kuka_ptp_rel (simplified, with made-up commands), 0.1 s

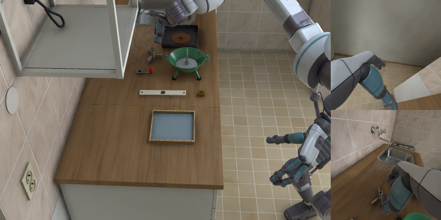R joints 32 118 0 103 -105 88 -43, 632 -728 128, 32 -15 -93, -40 -91 0, 25, tips 24 26 133, 25 90 136, 9 54 93. L joints 15 123 47 144 -112 75 -10, 622 199 219, 67 -46 -59, -45 -88 17, 119, tips 21 14 152, 30 -130 154, 6 -130 154. Torso joints 276. Base. Camera 1248 831 1216, -28 -67 -68, -91 41 -3

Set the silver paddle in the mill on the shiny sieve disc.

R: PTP_REL {A1 -1.00, A2 -0.61, A3 -0.22, A4 -0.31, A5 -0.90, A6 -1.00, A7 0.95}
R: GRIP(25.1)
